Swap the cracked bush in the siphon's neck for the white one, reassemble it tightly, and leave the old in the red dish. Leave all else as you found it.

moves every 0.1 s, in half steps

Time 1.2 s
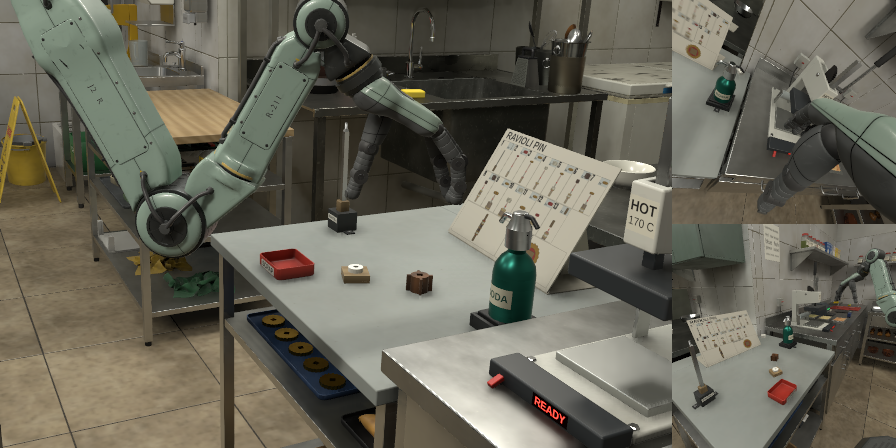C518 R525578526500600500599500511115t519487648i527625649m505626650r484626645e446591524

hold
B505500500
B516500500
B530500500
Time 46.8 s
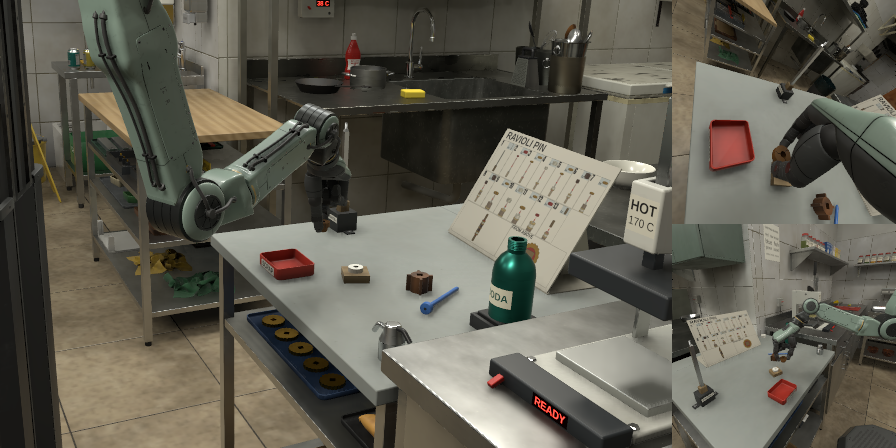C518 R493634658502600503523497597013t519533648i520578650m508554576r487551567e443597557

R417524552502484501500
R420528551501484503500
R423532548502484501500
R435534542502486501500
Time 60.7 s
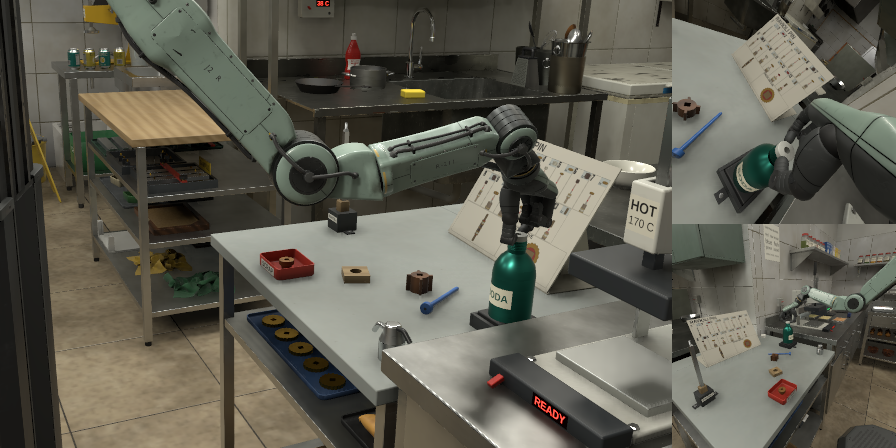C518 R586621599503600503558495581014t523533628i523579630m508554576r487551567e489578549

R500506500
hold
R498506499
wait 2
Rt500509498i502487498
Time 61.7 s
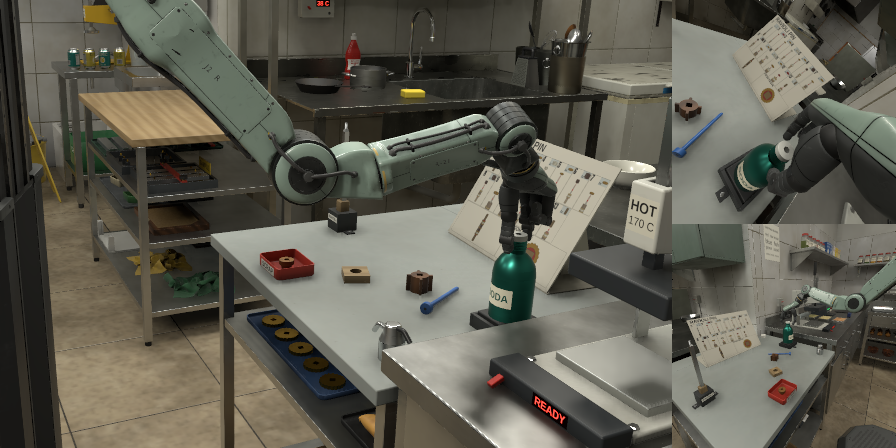C518 R586621599503600503558496581052t519510649i519608651m508554582r487550572e489578549

Rt500469502i500522499m500499509r500499507
Rt502486498i501510498r500499506
Ri501505499r500499505
Rt499497499i500504499
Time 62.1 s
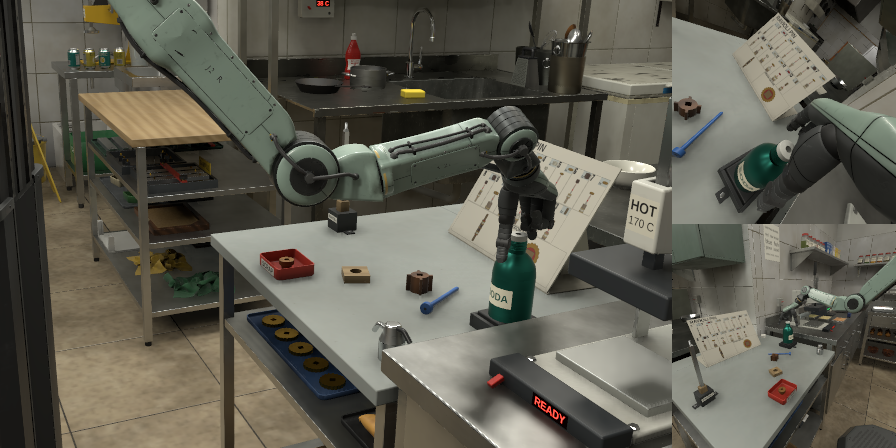C518 R586622599503600503558496581081t520488648i520624649m508552590r487549579e489578549

R500498500
hold
Rt500506501i500499500
R500494500t500509501i500496501
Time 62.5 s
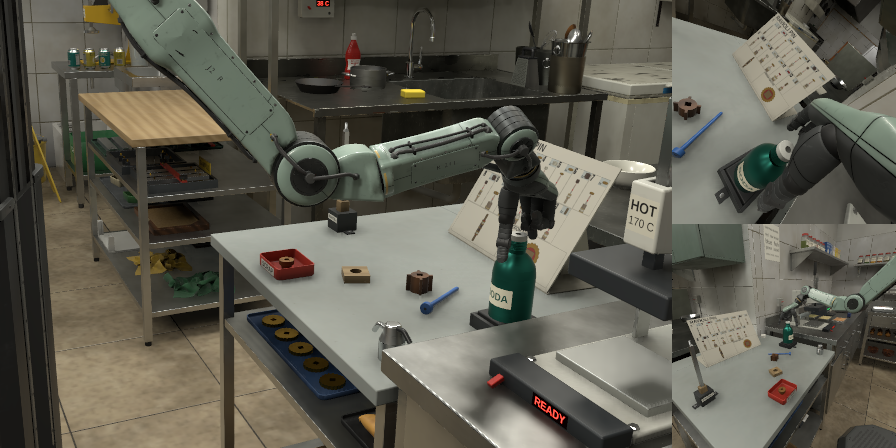C518 R586622600503600503558496581079t520490648i520624649m508552590r487549580e489578549

R498484499t500512501i500493501
R498468499t500511500i500491501
R500456500502504501500t500511500i500490501
R498446499506510500500t500511500i500490500
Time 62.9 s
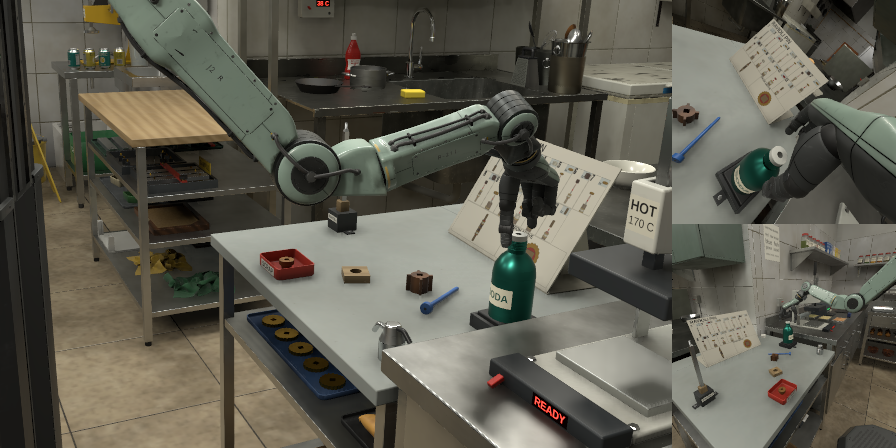C518 R586614600503600505560495580059t520505648i520613650m508552590r487549580e489577549

R492440499508516501500t500511500i500489500
R484446497510522502500t500511500i500489500
R476460496514528504500t500511500i500489500
R462480497516530504500t500509500i500489500
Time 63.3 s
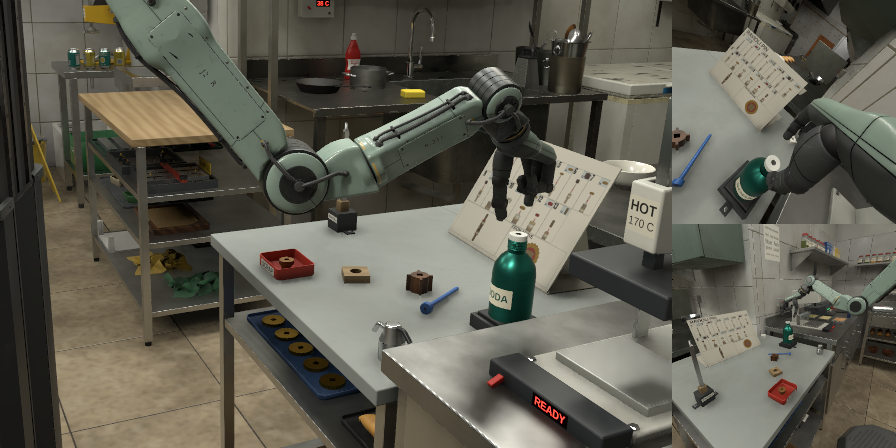C518 R582603599503599513574489567038t520518649i520599650m508552590r487549580e485581548

R451496499516532504500t500502500i500489500
R442510499514532504500t500502500i500495500
R435520501516532504500t500498500i499500500
R432526502516532504500t500504500i500496500m500500499r500500499
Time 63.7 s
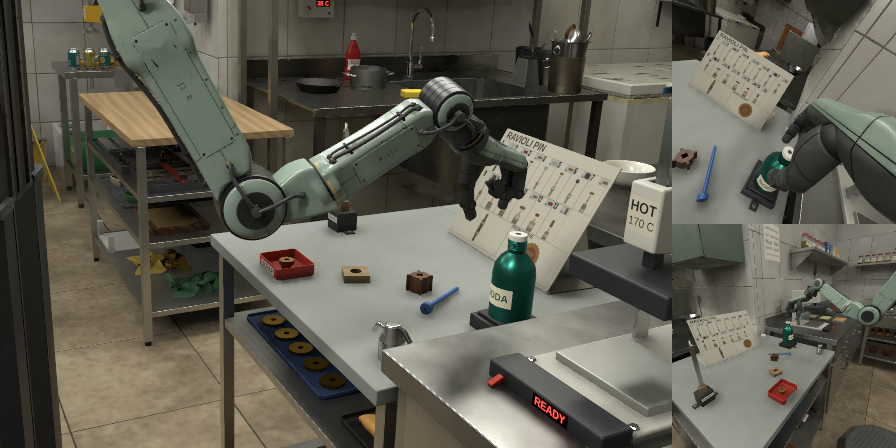C518 R569606599505597524588484545033t520520649i519592650m508552590r487549580e469591546

R433528504516532504500t500499500i500499500m499500500r500499500
R436530508516532504500t500502500i500498500
R439532511514532502500
R443536517514532502500
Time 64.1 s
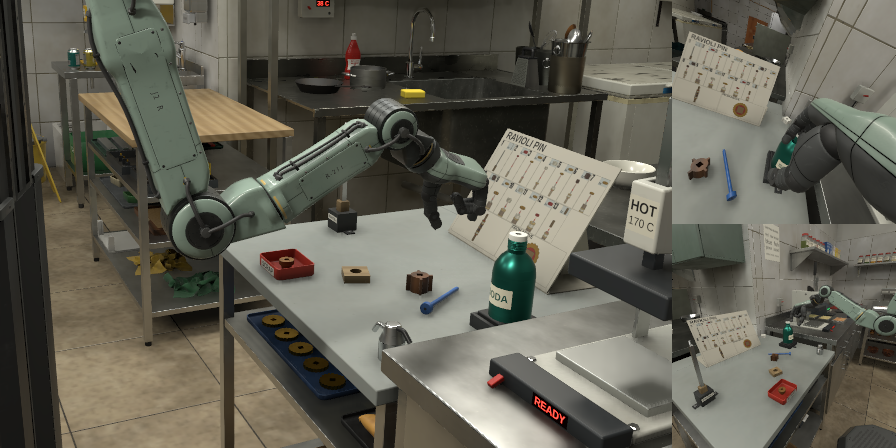C518 R555612602511594533596482520030t520522649i520590650m507552590r487548580e450598543

R448540521516532504500t500501500m501500500
R458546523516532504500
R467552523516532503500
R476558520516532503500
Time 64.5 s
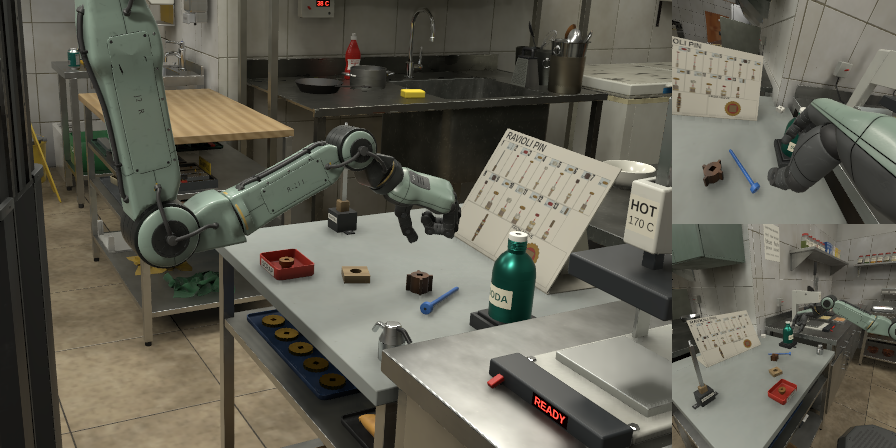C518 R547622607518589541598484493030t520522649i520590650m508552590r487548580e436601539

R483564515516532504500
R489568511516532504500
R491570505516532503500
R494572504516534503500
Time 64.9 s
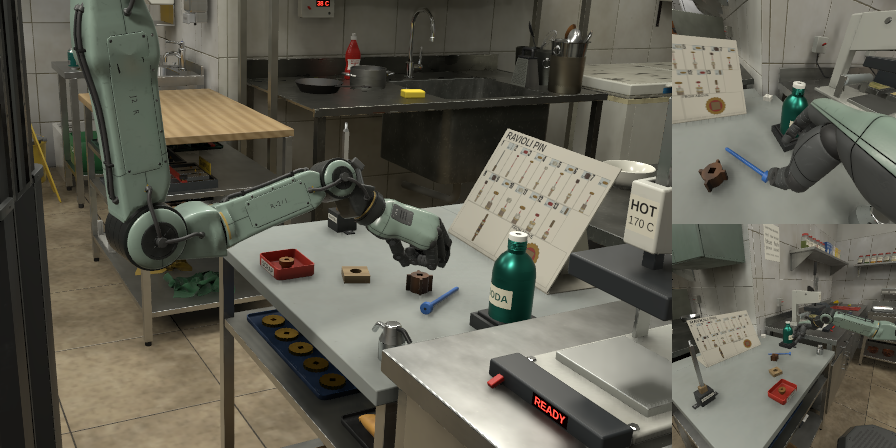C518 R544638609526585546594489468030t520522649i520590650m508552590r487548580e431601538

R495572502516534503500
R497566501514530502500
R497556501512524503500
R498540499509518504500
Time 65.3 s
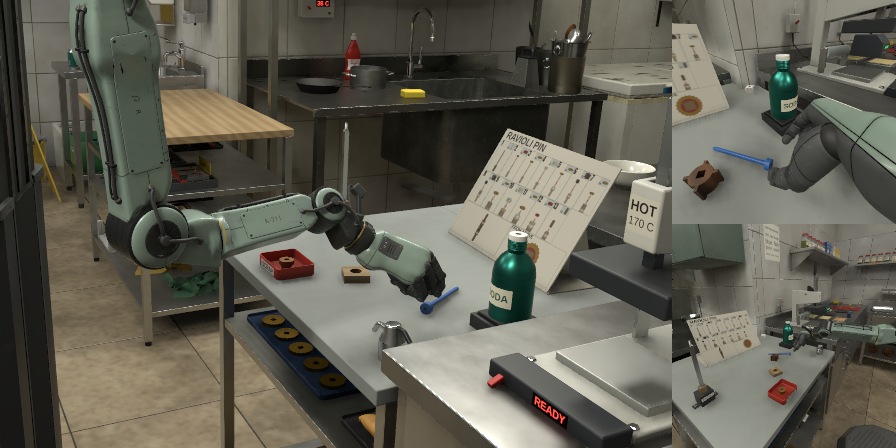C518 R544651610534581548585495448030t520522649i520590650m508552590r487548580e432601539

R500526500506512502500
R500512500502506501500
R500504500
hold
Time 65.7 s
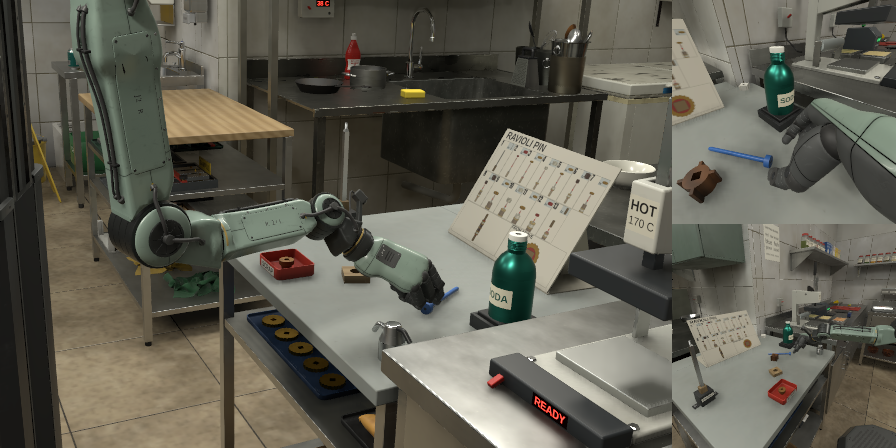C518 R544653610536580548583496445030t520522649i520590650m508552590r487548580e432601539

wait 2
R501506503
R504512506
R510520513500498500500
R514524519500496500500
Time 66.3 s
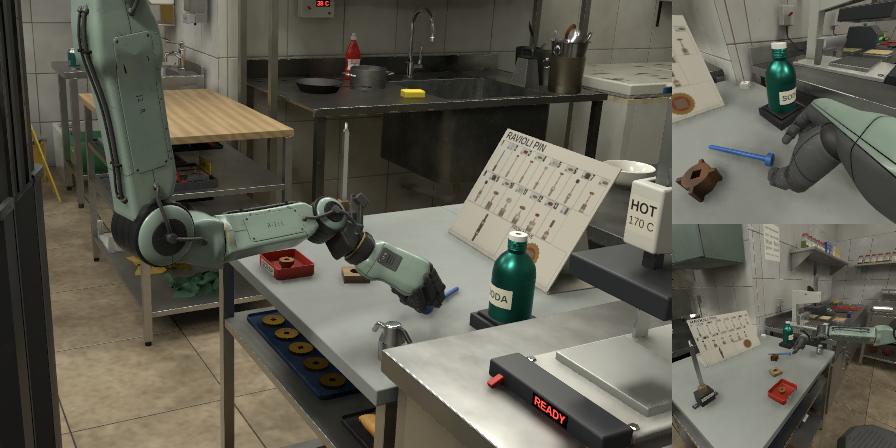C518 R545656611535580549584496445030t520522649i520590650m508552590r487548580e434601541

R514526519500496500500
R511526515
R507518509
R505510504
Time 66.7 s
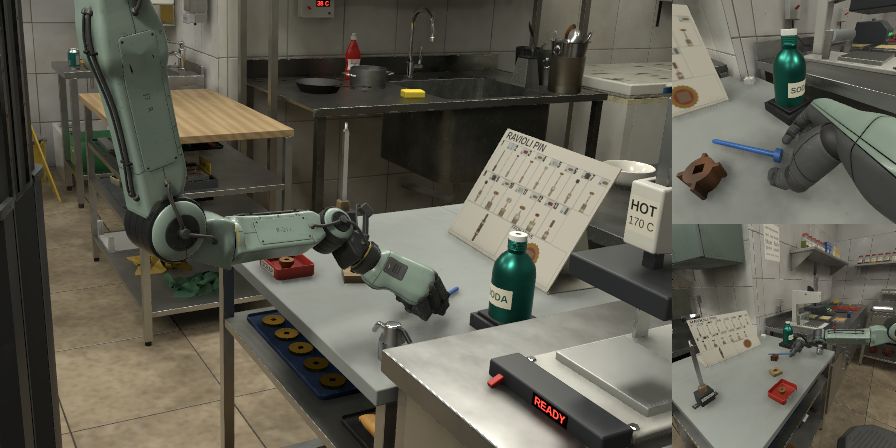C518 R548661615535580549584496447030t520522649i520590650m508552590r487548580e438600544

hold
hold
hold
Rt500503500i500496500
Rt499507500i500493500
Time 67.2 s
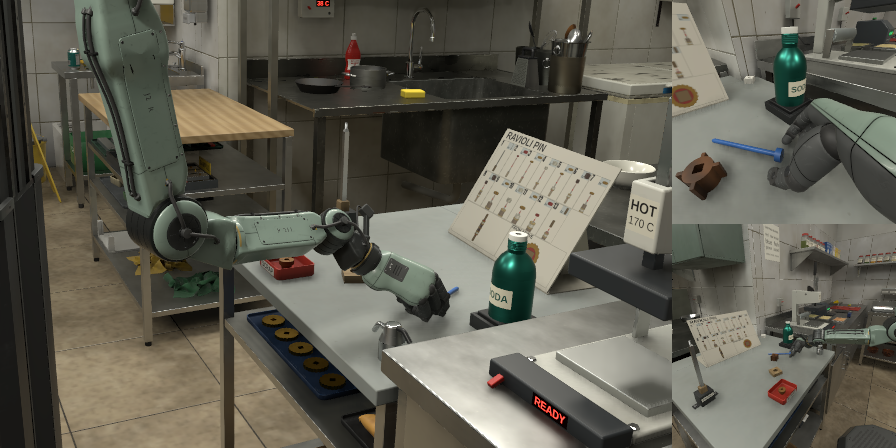C518 R548662615535580549584496447028t520523649i520588650m508552590r487548580e438600544

Rt500510500i501490500
R499500502t499511500i501489500
Rt499511500i501489500
Rt499510500i500495500
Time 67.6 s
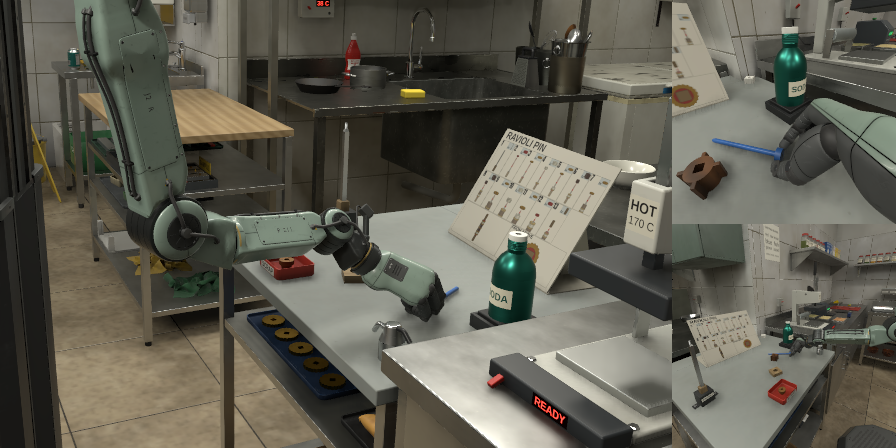C518 R548662615535580549584496447011t520534649i521577650m508552590r487548580e438600544

Rt500503500i501495500
Rt500502499i501495499
Rt501508497i502487496m500500497r500501497
Rt501512496i502486495m500499496r500500496
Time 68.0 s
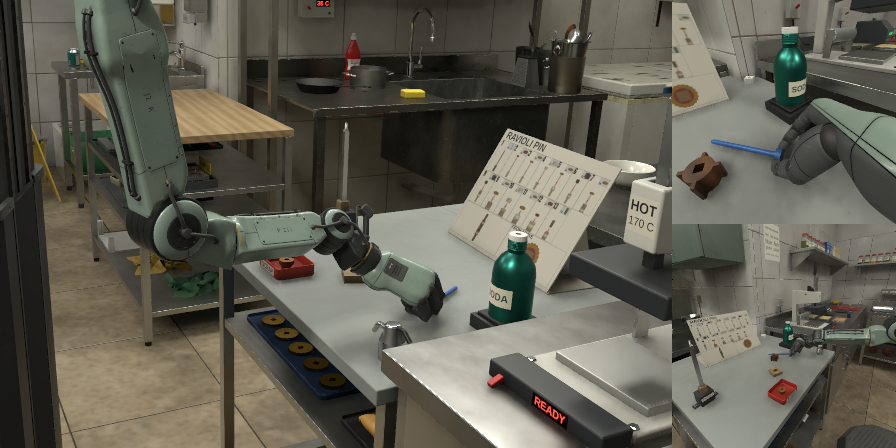C518 R548662615535580549584496447008t520536649i521573650m508552588r487548578e438600544

R500498500t501507498i501492498
R500492500t501508498i501494498m500500496r500500496
R503478499497498501500m500500496
R504462500493496501500m500500496r500500497
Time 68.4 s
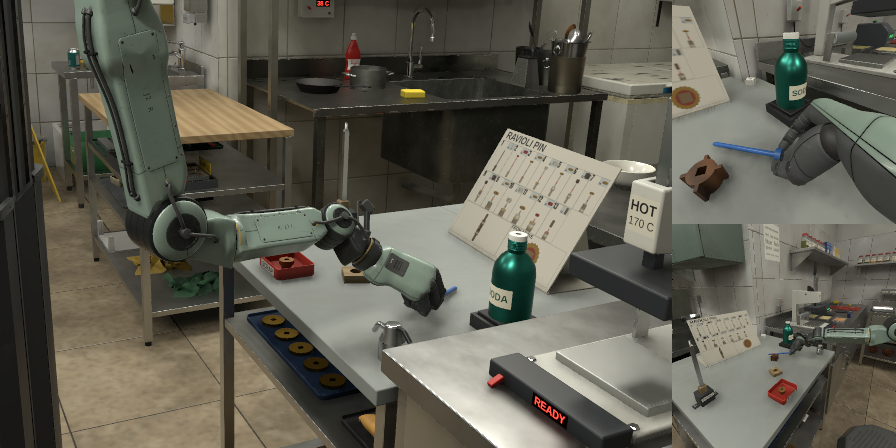C518 R548658615534581548585496447008t520536648i521574650m508552583r487548574e438600544

R509446499485496505500m500500496r500501497
R516432498478494506500
R523424497471492507500i501492498m500500496r500501497
R528424495466490509500t501510497i501490497r500501497
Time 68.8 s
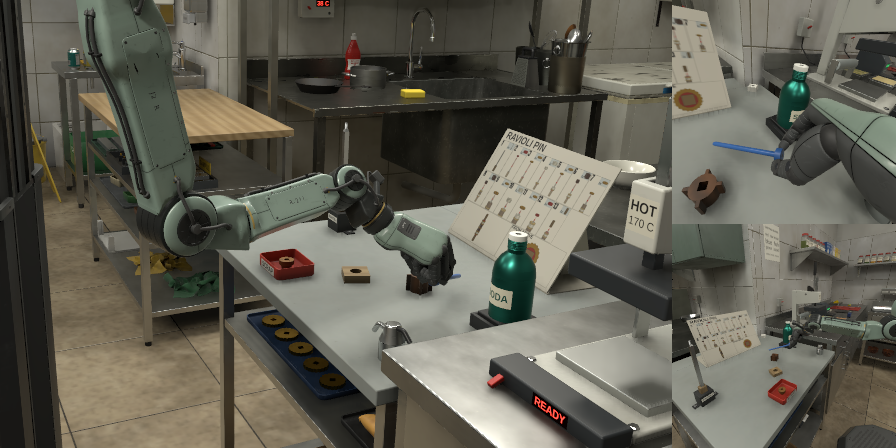C518 R552644613528590534588491453008t520536648i521574650m509552579r487549570e441599547

R534422492466490509500t501512497i501488497m500501497
R536422491466490509500t501510497i501490497r500501498
R536424491464490509500t501508498i501492498r500502499
R537424494464490509500t501510497i501490497m500501499
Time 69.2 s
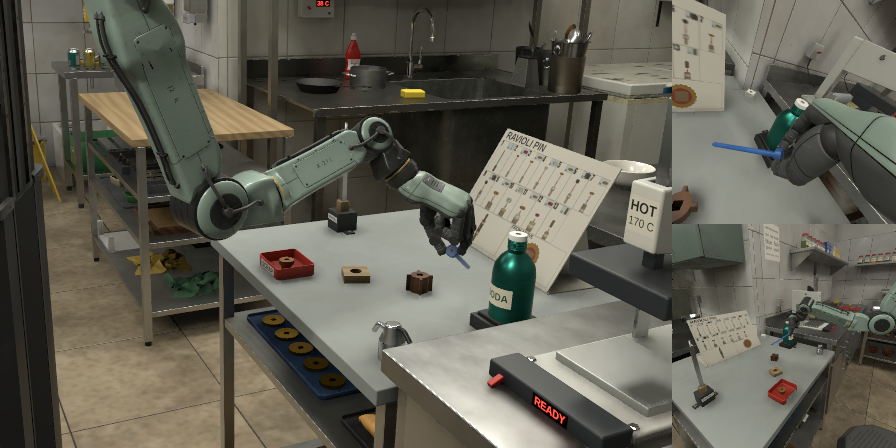C518 R559627611520597511592486463008t520536648i521574650m509553576r487551568e452595556

R535424495465490511500t502512497i502488497
R535424493465490511500t501510497i501490497
R535426493466490509500t501507498i501493498
R535426493464490509500
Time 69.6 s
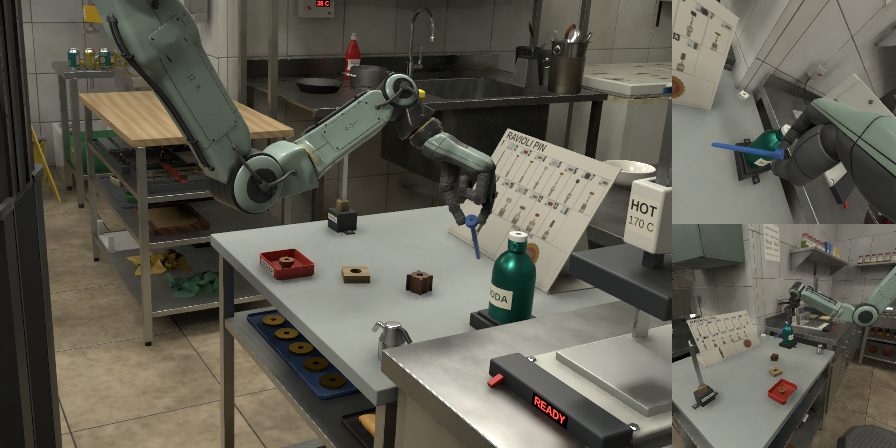C518 R567611608512598486596485475009t520536648i521574650m509554576r487552568e465587566

R535426493464490509500
R535426493466492509500
R534428492466492509500t501508498i501492497
R534428492466490509500t501507499i501493498
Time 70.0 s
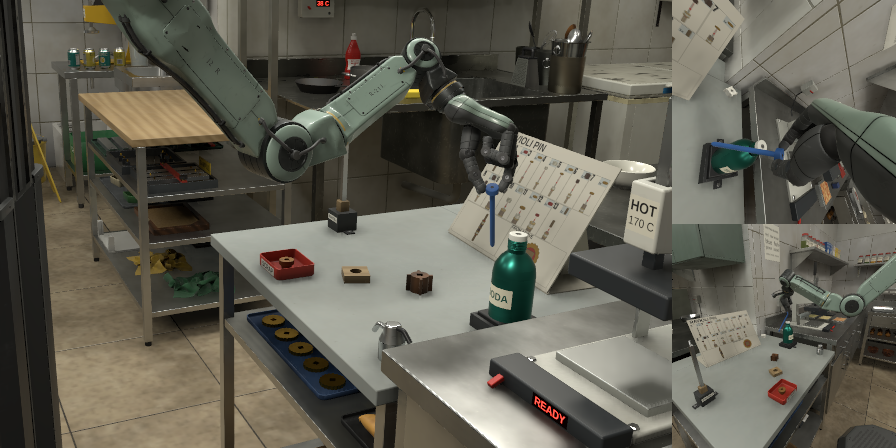C518 R574594605507592461598486486009t520536648i521574650m509554576r487552568e477577576

R534430492466490508500t501509498i501491498
R534430492465490507500t501507498i501493498
R532436492464490509500t501509498i501491498
R531444494466490509500t501507499i501493498
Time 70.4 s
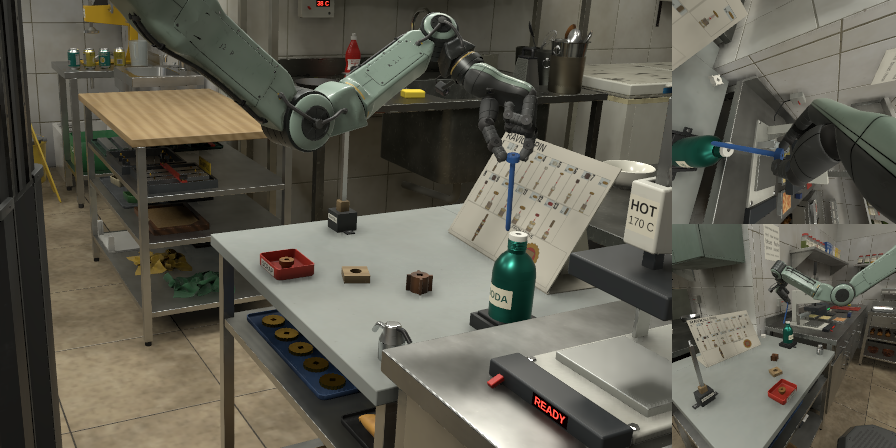C518 R581579602505578438599491496008t520536648i521574650m509554576r487552568e485565583

R526458494468490508500t501508498i501492498
R519474495472490505500
R512490497479492504500
R507500499486496503500t501507499i501493498
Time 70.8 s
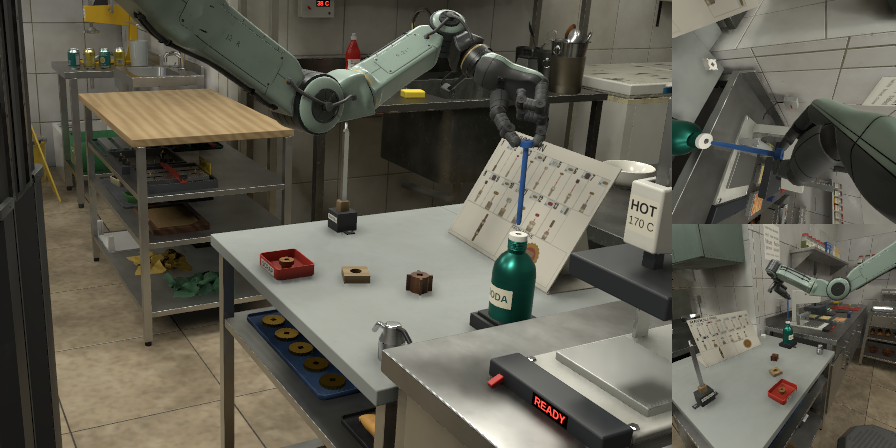C518 R585574601506565425600496504008t520536648i521574650m509554576r487552568e489559587

R504502500493498501500
hold
R500500500t501507498
R498500499500500500500
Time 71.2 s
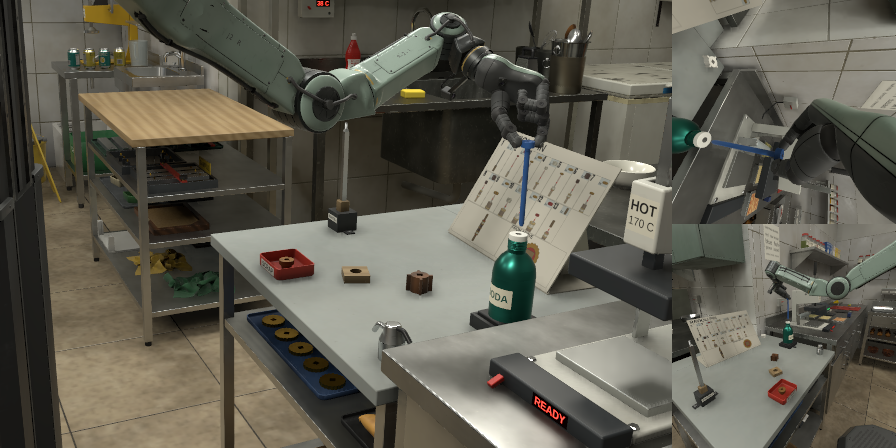C518 R586574601506564423600496504009t520536649i521574650m509554576r487552568e489558587

hold
R500500500
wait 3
R500502500
R502506501501500503500
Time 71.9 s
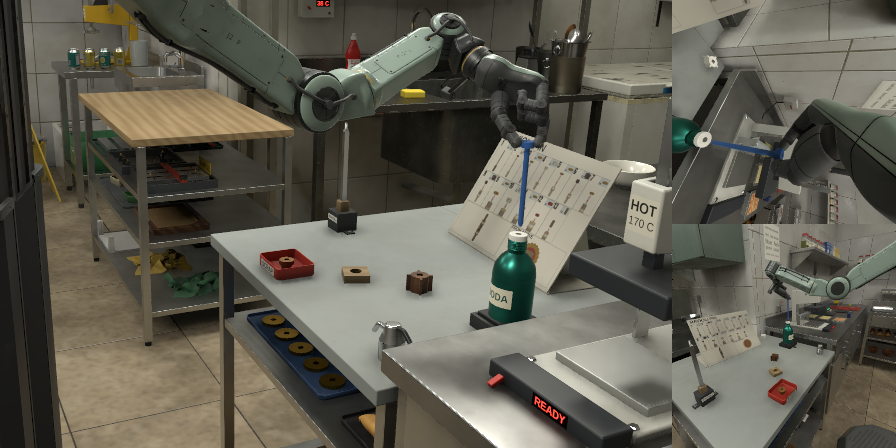C518 R586574601506564423600496504009t520536648i521574650m509554576r487552568e489558587

R502508501503500503500
R502510501
R500516500
R498524499
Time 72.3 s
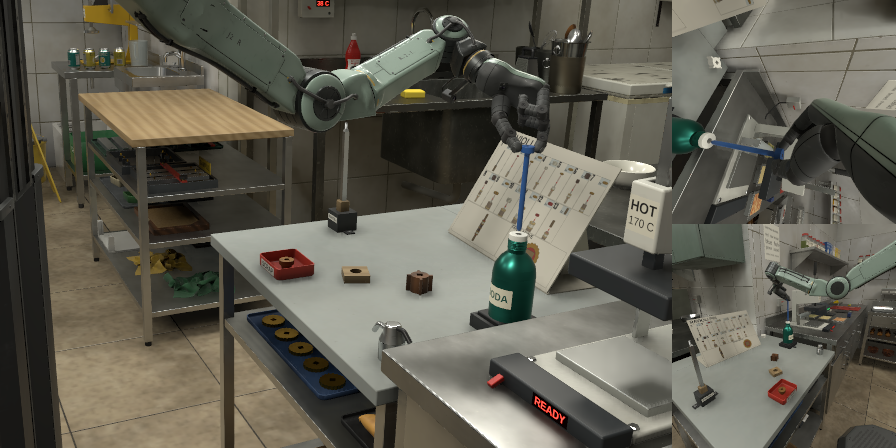C518 R586577601505565424600498504009t520536648i521574650m509554576r487552568e489558587

R499536502
R499546502
R500562500
R501574498
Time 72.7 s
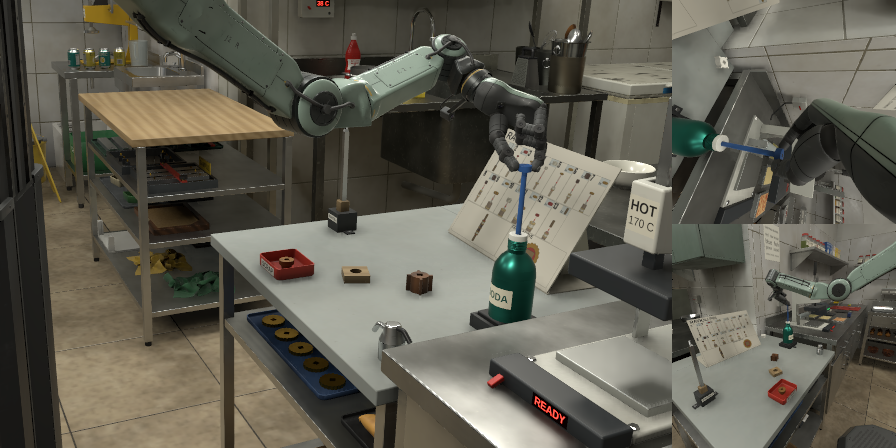C518 R586587601505565424600498504009t520536648i521574650m509554576r487552568e488560586

R501580498
R500578500t501509498i501491497
R500574500t502511497i502489496
R500566500t502513496i502487496
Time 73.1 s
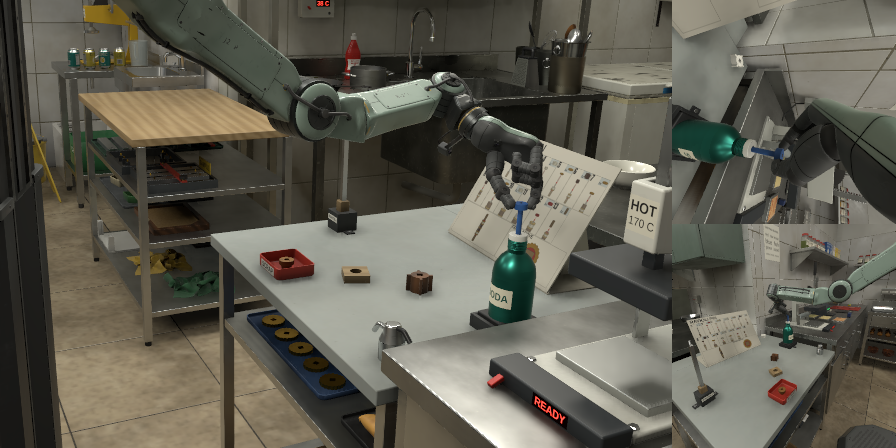C518 R586604601504564424600498504008t520536648i521573650m509554576r487552568e487561586

R500552500t502515496i502486496
R500540500t502517495i503484495
R500524500i503483494
R500512500t501511497i502488496
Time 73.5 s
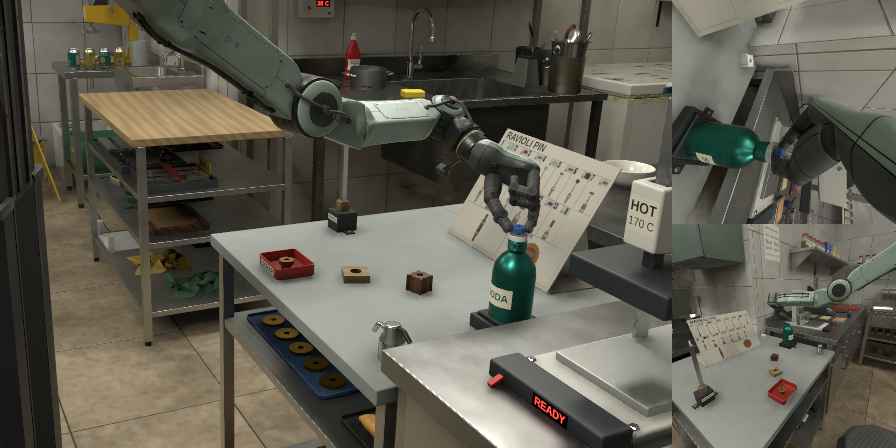C518 R586614601505565424600498504008t521537648i522573650m509554576r487552568e488560586

R500504500t500506499i500493498r500500499
hold
hold
Rt501508498
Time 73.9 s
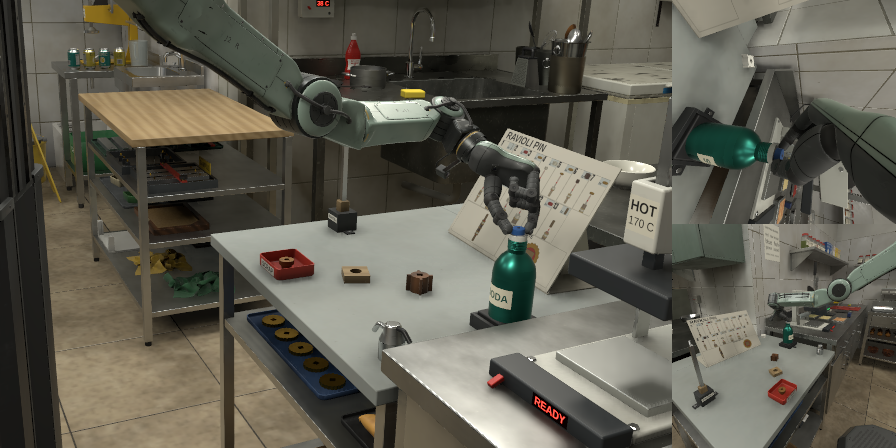C518 R586614601505565424600497504009t520536649i521573650m509554576r487552567e488560586

hold
Rt501506498i501496499
Rt500495501i500510502m499497513r500500501
Rt499475503i503527504m498505543r500498504
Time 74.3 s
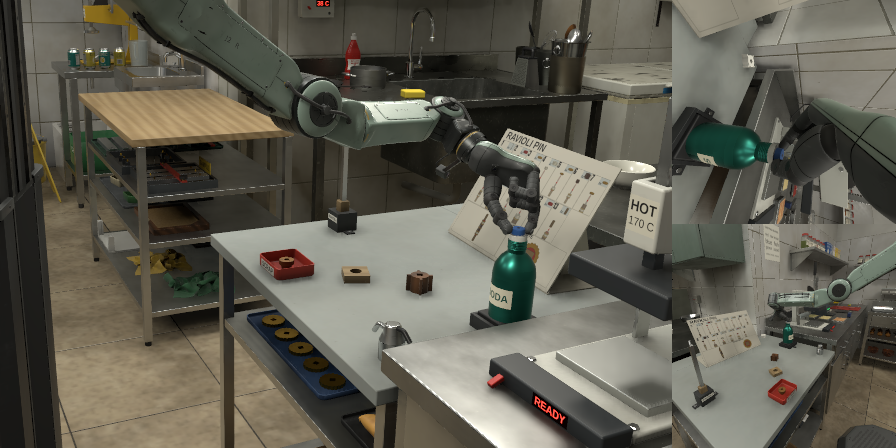C518 R586614601505565424600497504009t520536648i521574650m509554576r487552567e488560586

Rt499463502i506543501m497541568r500498506
Rt500460498i507533499m498569558r500497510
Ri507522496m501559530r500497508
Rt500485497i504512497m503531506r500499506
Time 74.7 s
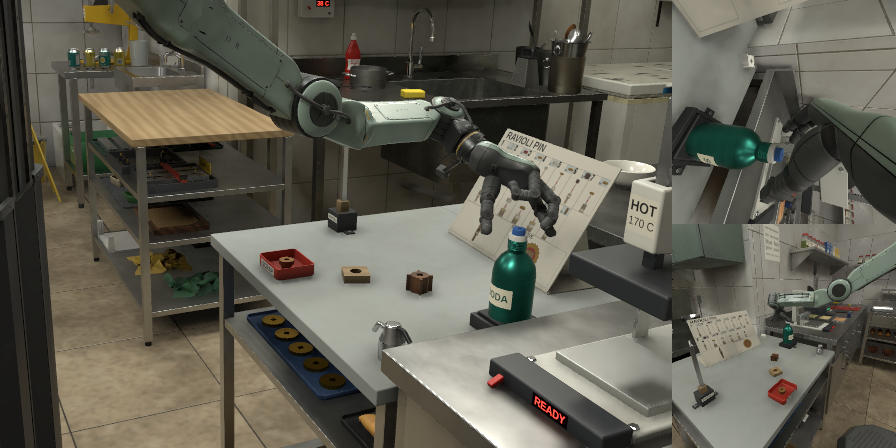C518 R586614601505565424600498504092t520497650i527616652m505601649r487549575e488560586

Rm502516500r500500503
Ri501504499
hold
hold
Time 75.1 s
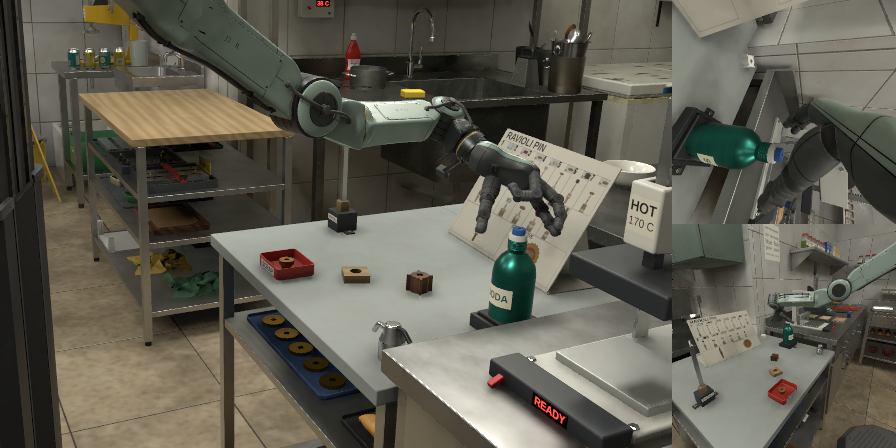C518 R586614601505565424600498504115t519487648i531626649m508625650r487548580e488560586

R498490504t500507501i500497501m500496500
R499478508t500511501i500493501m500492500
R495462511504498502500t500513501i500490501m500489500
R493448510507494503500t500511500i500490500m500489500
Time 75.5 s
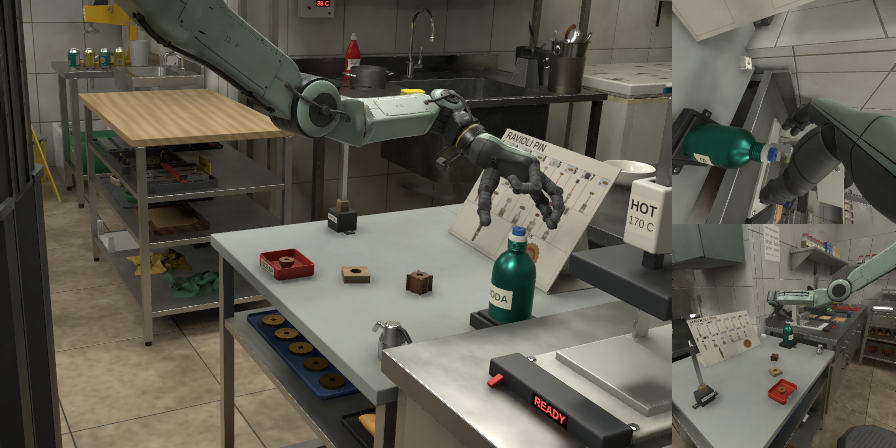C518 R586610603505566425600498505101t520498649i530618651m508618650r487548580e487561586

R486450503509492504500t500511500i500490500m500489500
R481460494511492505500t500511500i500490500m500489500
R477468488513492505500t500505500i500490500m500489500
R470478483513492505500t500504500i500492500m500495500
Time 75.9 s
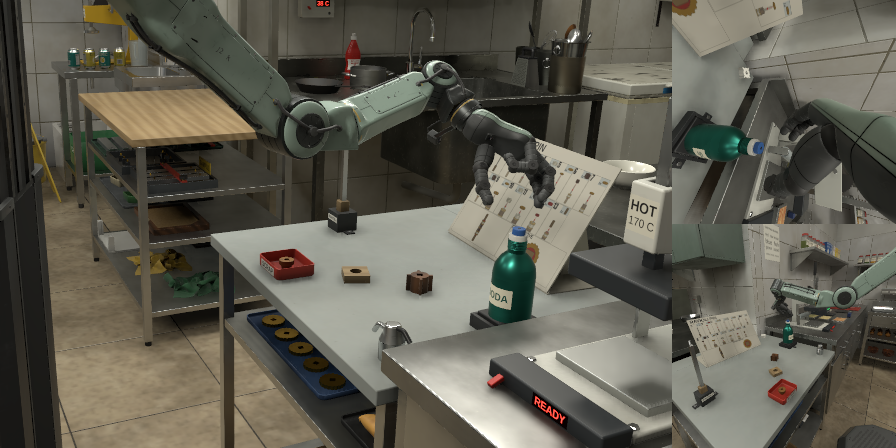C518 R582600603508572431599500512075t520510649i530605650m508604650r487548580e482569581

R460492477515490506500i500497500m500496500
R453500472517488507500t500501500i500501500m500499500
R448508465518488508500t500513499i500495499m500492499r500500498
R439520459518488508500t499500500i500501500m500499500r499500500
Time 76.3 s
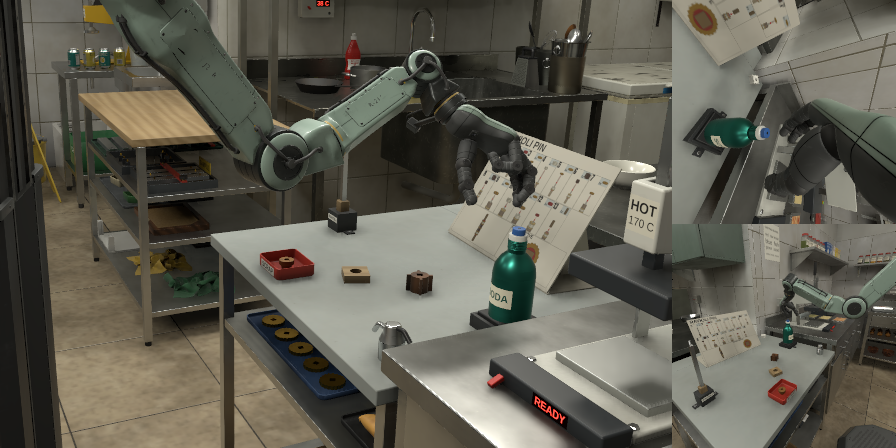C518 R573600598510580441598503520071t520512649i530602650m508601650r487548580e474581571

R430530455520488509500t500511499i500494499m500495499r500500498
R424538448524486510500t500494500i500501500m500504500r500500501
R419542446523484512500
R417546444523484512500
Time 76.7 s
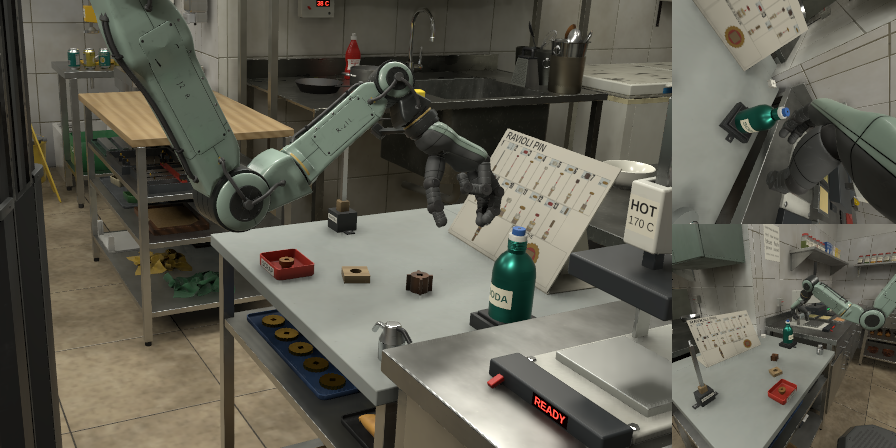C518 R555608587510590458594505533065t519515648i530599650m508599649r487548579e459593555

R420550442526484511500
R425556442526484511500
R428560444525482513500
R437566449525482513500
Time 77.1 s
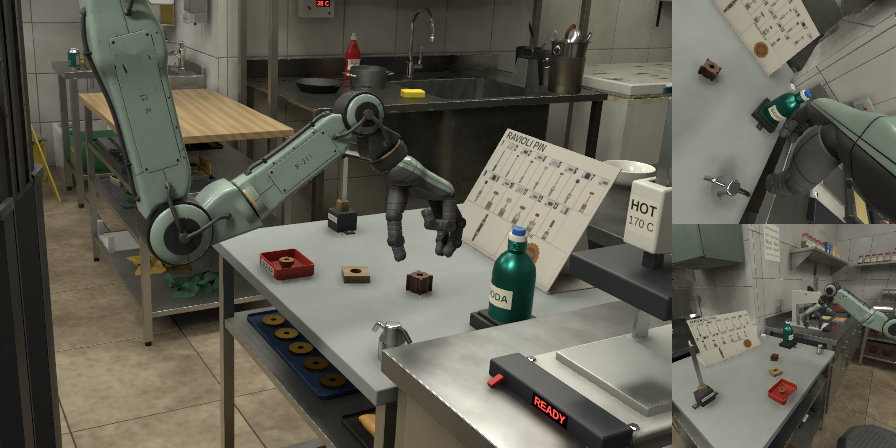C518 R538620576508597478588504547069t519512648i530600650m508601649r487548580e439601539

R447572456526484511500
R462574467524486510500
R477568477520488509500
R488550486513492505500
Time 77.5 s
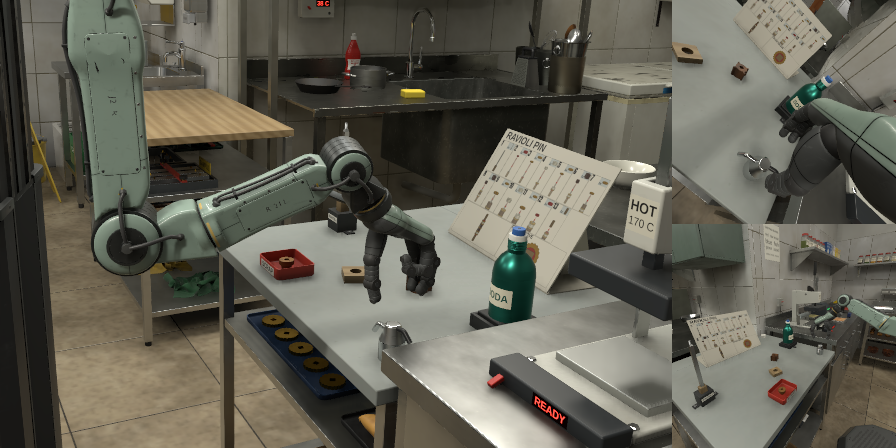C518 R529636569502600496582501558069t519512648i530600650m508601649r487548580e425602533

R496530494507496503500
R499514497504498502500
R500506500
hold
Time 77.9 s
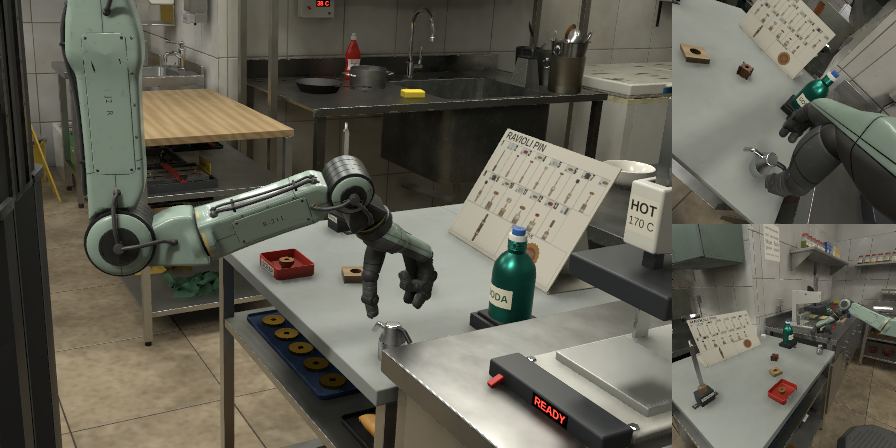C518 R528640568501600500581499559069t519512648i530600650m508601649r487548580e424602533

hold
R500500500
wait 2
R500512500
R500526500500502500500
